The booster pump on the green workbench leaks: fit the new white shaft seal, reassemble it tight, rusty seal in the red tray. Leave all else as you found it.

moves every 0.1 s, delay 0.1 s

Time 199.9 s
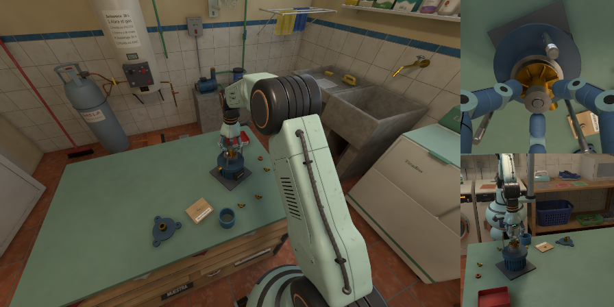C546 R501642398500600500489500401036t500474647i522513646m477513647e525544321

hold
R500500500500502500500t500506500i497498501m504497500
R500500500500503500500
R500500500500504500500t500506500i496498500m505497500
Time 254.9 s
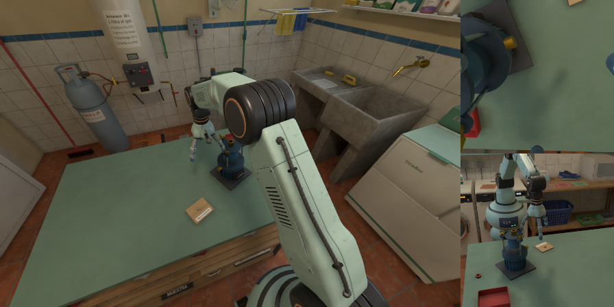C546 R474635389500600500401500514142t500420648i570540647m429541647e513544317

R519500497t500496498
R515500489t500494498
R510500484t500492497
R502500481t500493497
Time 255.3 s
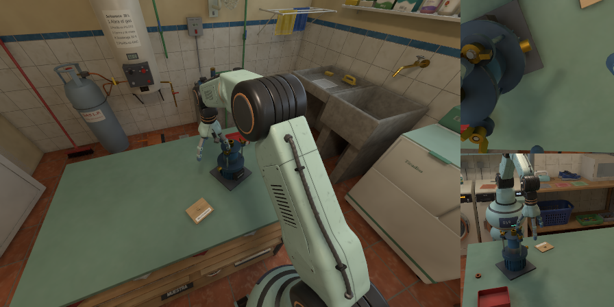C546 R480635389500600500401500513142t500422648i570540647m429541647e516541315

R494500482t500495498
R487500486
R483500493
R483500502t500503501
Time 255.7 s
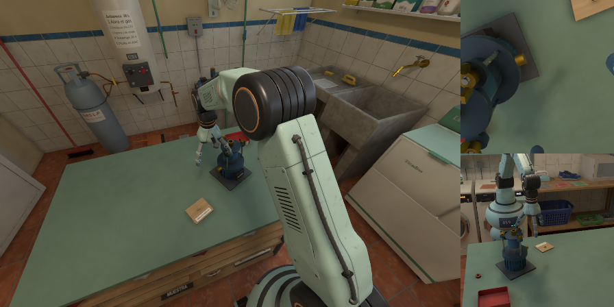C546 R478635382500600500401500512142t500413644i570540647m429541647e516537312

R484500509t500505502
R490500514t500506503
R496500516t500507503
R498500509t500507503
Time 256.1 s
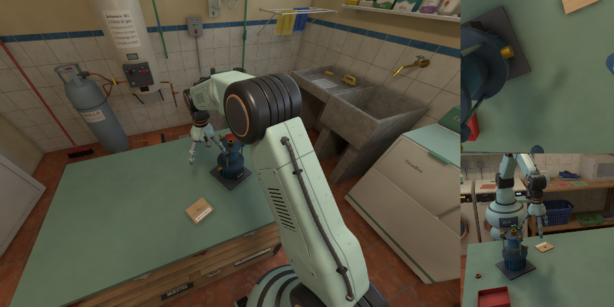C546 R472635385500600499401500514142t500414645i570540647m429541647e513541314

R498499499
R499492495t500501500
R500487497t500498499
R500484500
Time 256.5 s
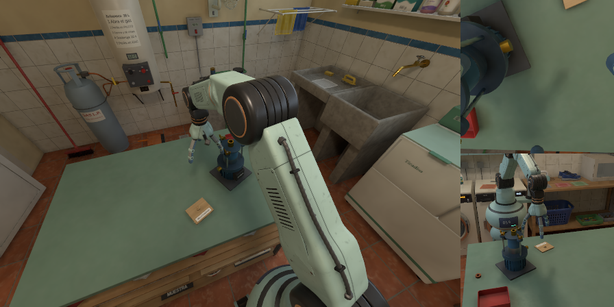C546 R472633386500600500401500513142t500420647i570540647m429541647e513542314

R500483501
R500490500
R500496500
R500500500
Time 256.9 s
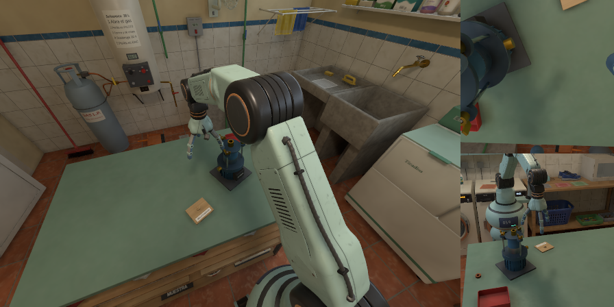C546 R471627386500600500401500513142t500418647i570540647m429541647e513540313

hold
R501499500
R503492502
R508486505500501500500
R523486513500502500500
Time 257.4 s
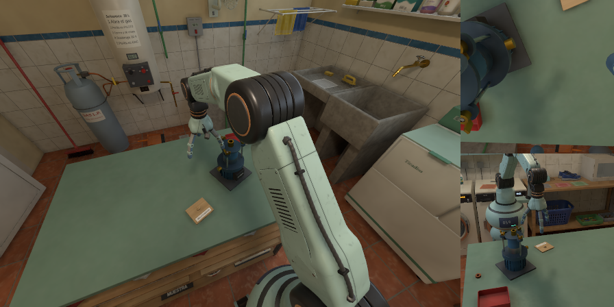C546 R472626386500600500401500513142t500418647i570540647m429541647e514540313

R538490522500503500500
R544497525500504500500
R540505523500504500500
R525511515
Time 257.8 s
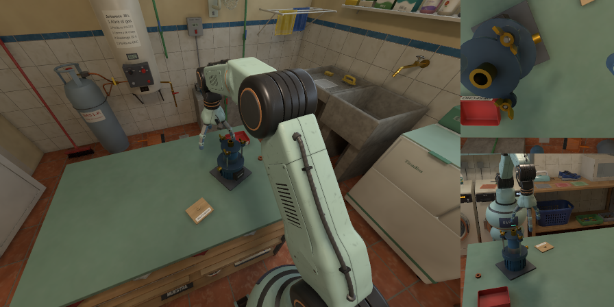C546 R486622394500600500402500517142t500418647i570540647m429541647e520540316

R511513507
R503509501
R500503499500501500500
hold
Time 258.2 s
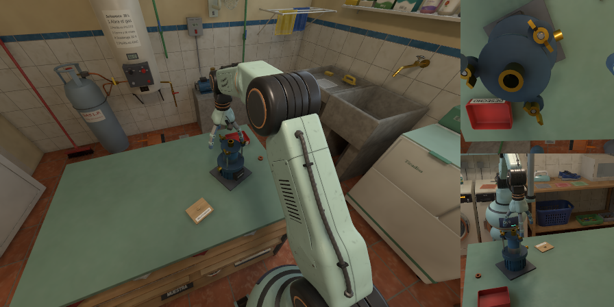C546 R493626398500600500402500519142t500418647i570540647m429541647e523541319

hold
R498506506
R496512512
R497518509
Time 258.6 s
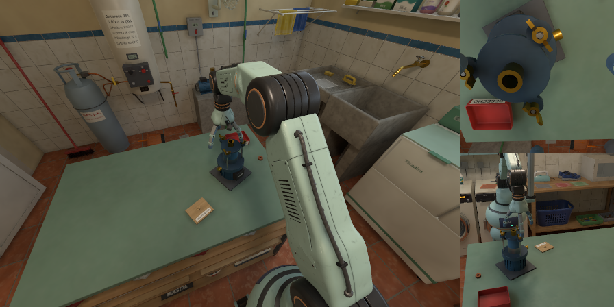C546 R493627399500600500402500520142t500418647i570540647m429541647e522543320

R498520505
R497513507
R495505513
R499501517
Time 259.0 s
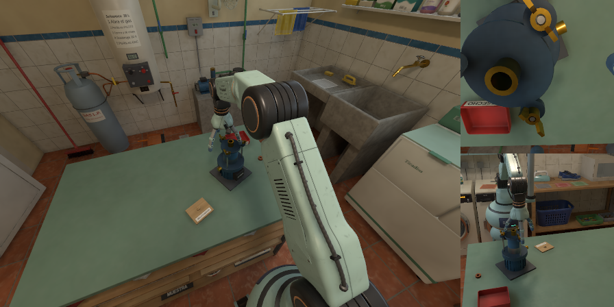C546 R492634403500600500402500520142t500418647i570540647m429541647e521548324

R505500517
R511500513
R516500507
R518500499
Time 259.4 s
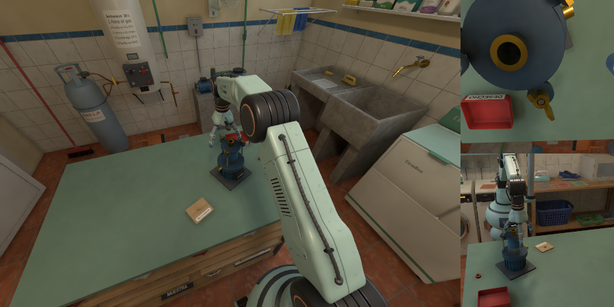C546 R493634409500600500402500520142t500420647i570540647m429541647e521554328

R516500492t500496499
R512500486t500494498
R506500482t500494498
R497499481
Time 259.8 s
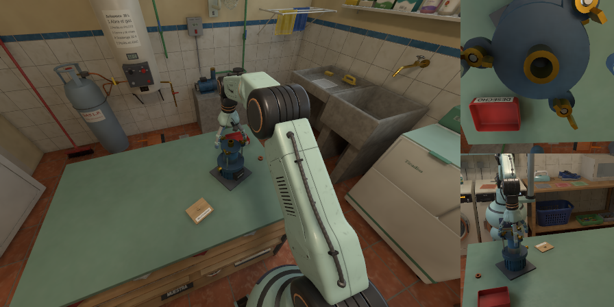C546 R499635407499600500402499520142t500420647i570540647m429541647e524549326

R489499484
R483500491
R481500498t500502501
R484501507
